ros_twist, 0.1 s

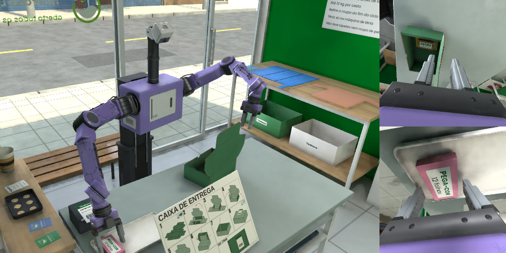R 541 -666 30, 41 -5 -91, 12 99 0, 80. L 561 175 257, -1 -26 -96, 100 4 -2, 34. Base. Camera 1353 -1212 1001, -58 69 -44, 75 66 5

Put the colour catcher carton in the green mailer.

right_twist: {linear: {x: 0.003, y: -0.002, z: -0.001}, angular: {x: 0.00, y: 0.00, z: 0.00}}
right_gripper: {position: 0.040}
left_twist: {linear: {x: 0.000, y: 0.000, z: 0.000}, angular: {x: 0.00, y: 0.00, z: 0.00}}
left_gripper: {position: 0.034}
cmd_vel: {linear: {x: 0.000, y: 0.000}, angular: {z: 0.00}}
